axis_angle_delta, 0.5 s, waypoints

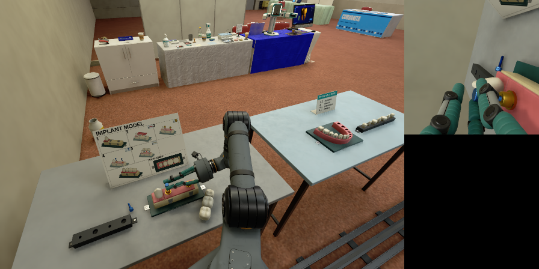R 505 -9 126, 24 95 -18, 80 -30 -53, 21. Base. Camera 12 123 814, 65 -41 -64, -53 -85 0

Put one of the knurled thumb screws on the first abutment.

position: 0.0 0.0 -1.3; rotation: -0.88 -0.13 -0.46 0.1; gripper: 1.3
base: 0.0 0.0 0.0
